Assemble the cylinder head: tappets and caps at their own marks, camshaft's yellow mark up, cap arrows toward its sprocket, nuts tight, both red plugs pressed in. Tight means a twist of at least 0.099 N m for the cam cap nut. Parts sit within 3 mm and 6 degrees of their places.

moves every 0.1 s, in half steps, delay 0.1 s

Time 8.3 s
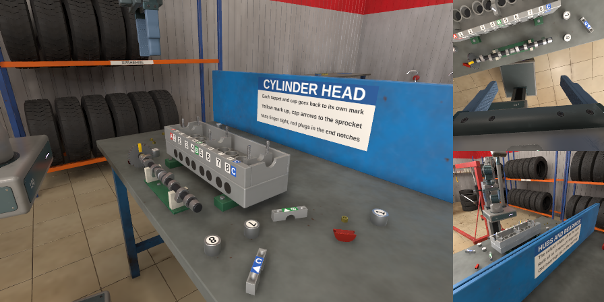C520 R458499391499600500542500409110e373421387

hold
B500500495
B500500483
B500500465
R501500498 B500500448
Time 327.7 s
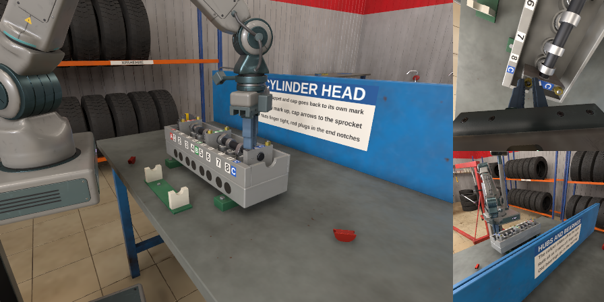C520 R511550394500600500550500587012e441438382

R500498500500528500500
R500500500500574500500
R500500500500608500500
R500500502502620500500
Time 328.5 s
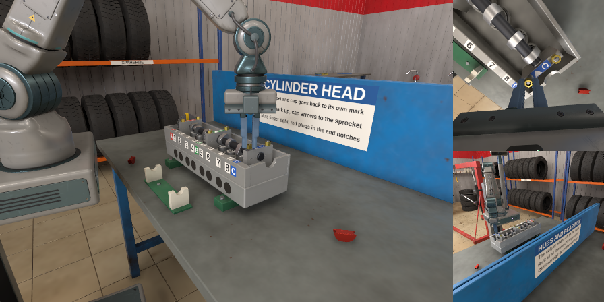C520 R510550394500600500596500473012e441436393

R504500502500622498500
R504500502502620498500
R504500502502620498500
R506500500500622498500
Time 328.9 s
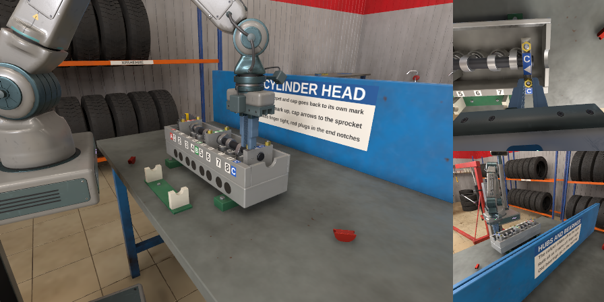C520 R510550394500600500542500409012e441437399

R506500500500622500500
R506500500502622498500
R506500500500622498500
R506500498500622498500e504508542
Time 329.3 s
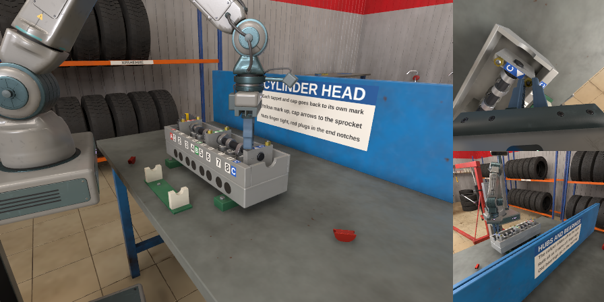C520 R510550395499600500457499410012e441438407

R506500498500620498500
R504500498500620498500
R504500496500622498500
R504502496500622500500
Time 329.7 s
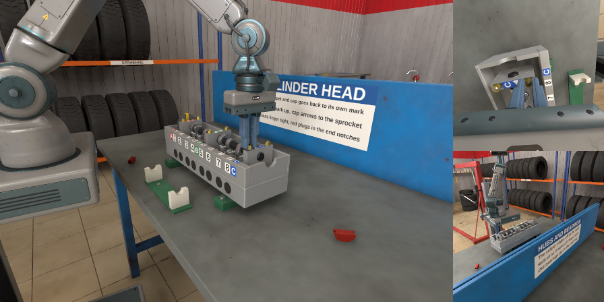C520 R510550395499600500403499474012e442440415

R502502496500622500500
R502502496500622500500
R500502496500622500500
R500502496500622500500
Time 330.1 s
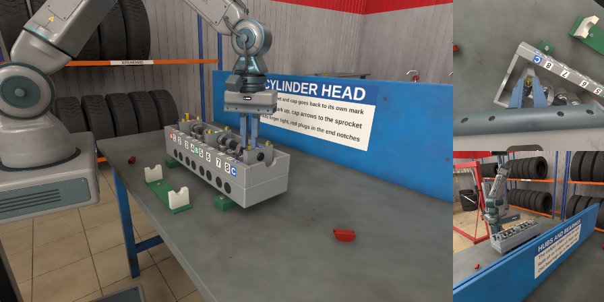C520 R511550395500600500418500558012e443443423

R500502496500596500500
R498502498500548500500
hold
R498502498
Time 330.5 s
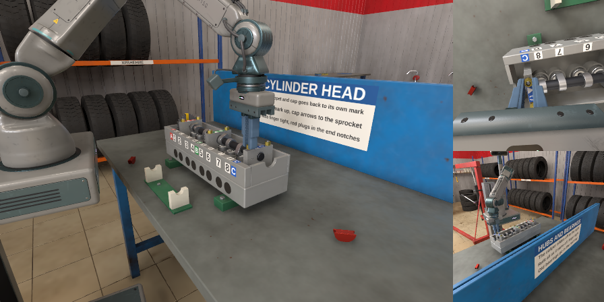C520 R511550395500600500451500587012e443445427

R498502498500500500500
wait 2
R498502498500498500510
R498502498500498500509
hold
